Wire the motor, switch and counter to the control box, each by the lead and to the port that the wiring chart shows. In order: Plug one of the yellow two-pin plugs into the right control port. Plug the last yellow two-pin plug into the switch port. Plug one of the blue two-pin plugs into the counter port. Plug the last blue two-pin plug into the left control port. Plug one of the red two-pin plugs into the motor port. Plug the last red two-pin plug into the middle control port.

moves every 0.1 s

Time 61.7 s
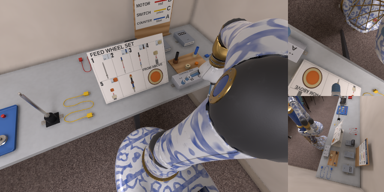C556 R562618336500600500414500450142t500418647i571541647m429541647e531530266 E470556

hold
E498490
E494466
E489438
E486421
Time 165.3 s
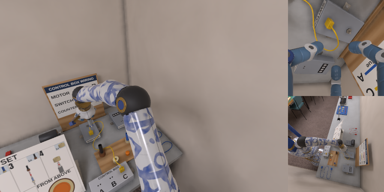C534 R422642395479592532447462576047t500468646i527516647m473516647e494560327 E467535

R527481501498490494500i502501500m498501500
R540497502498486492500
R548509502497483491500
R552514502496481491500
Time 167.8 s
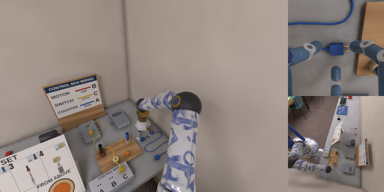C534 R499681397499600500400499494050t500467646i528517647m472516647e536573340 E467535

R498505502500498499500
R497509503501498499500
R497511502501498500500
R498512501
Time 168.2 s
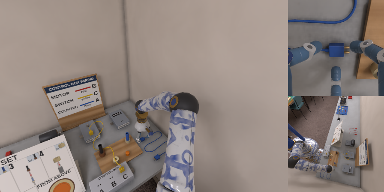C534 R498684397500600500400500491050t500467646i528517647m472516647e535575342 E467535

R500511501
R500509500
R500506500
R500503500
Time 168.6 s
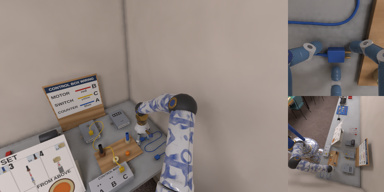C534 R498688398500600500400500491050t500467646i528517647m472516647e535577343 E467535

hold
hold
Rt500502500i497498500m502498500
Rt500505500i495497500m504497500
hold
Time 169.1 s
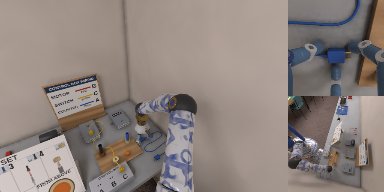C534 R498688398500600500400500491046t500469646i526515647m473515647e535578343 E467535

Rt500505500i495497500m505498500
Rt500505500i495497500m505498500
Rt500505500i495497500m505498500
Rt500505500i495497500m504497500
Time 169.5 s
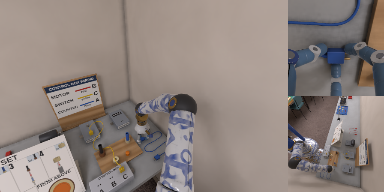C534 R498688398500600500400500491032t500476647i520512647m479512647e535578343 E467535

Rt500505500i495497500m504497500
Rt500499500i500499500m504497500
Rt500501499i497498498m502499499
Rt500506498i492495496m506496497
Rt500511496i487493494m510494495
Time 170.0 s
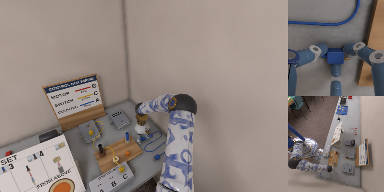C534 R498688398500600500400500491029t500476647i519511647m481511647e535578343 E467535

Rt500509497i489494495m509495496
hold
R500499500i490493496
R500497500m510495496
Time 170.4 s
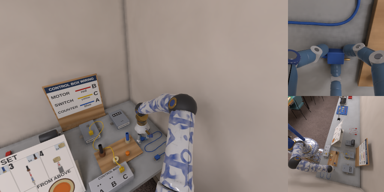C534 R498688398500600500400500491027t500478647i518511647m481510647e535578343 E467535

R500493500
R500487500
R500483500
R500483499
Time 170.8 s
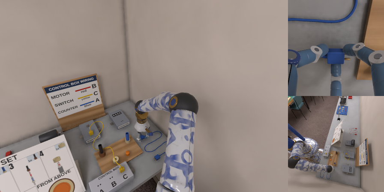C534 R498683398500600501400500491027t500478647i518511647m482511646e535575342 E467535

R500485499
R500491500e503499498
hold
hold
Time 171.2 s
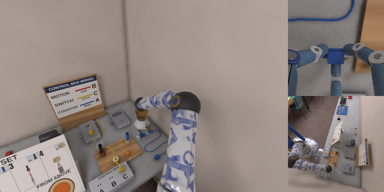C534 R498679398500600501400500491027t500478647i519511647m482511646e536573340 E467535

hold
R499500501500503500500
R498500504500506500500
R497500507500511500500
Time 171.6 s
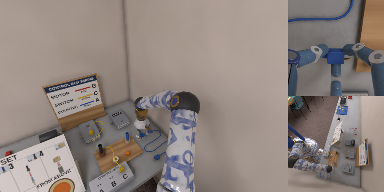C534 R498679398500600500400500495027t500478647i519511647m482511646e535574341 E467535

R496500510500517500500
R494500513500522500500
R493500515500524500500t500509496i489492494m510494495
R493500516501525500500t500510496i487491493m511493494
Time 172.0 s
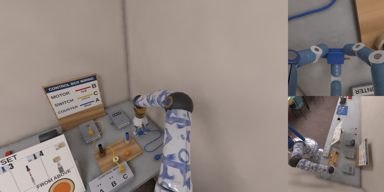C534 R495679404500600500403500525027t500478647i519511647m482511646e530576343 E467535

R493500516501526500500t500511495i486490492m513492493
R493500516501526500500
R492500517501526500500
R493500516500526500500i486491493m512493494
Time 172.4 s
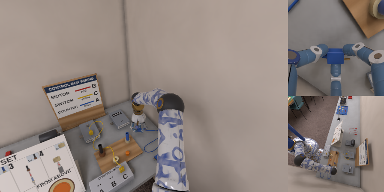C534 R492680411500600500420500560027t500477646i518510647m482510646e524579346 E467535

R493501516500525500500
R493501516501524500500
R493503514501523500500
R495506512501519500500
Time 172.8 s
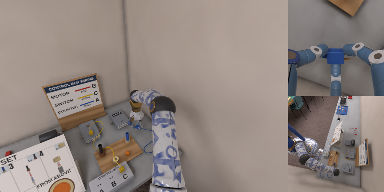C534 R490680417500600499447501585027t500478646i518510647m482510646e518585349 E467535

R496510509501514500500
R498512505501508500500t500510496i489492494m510494495e500511505
R499513502500504500500t500508497i491493495m508495496e501510504
R500512500
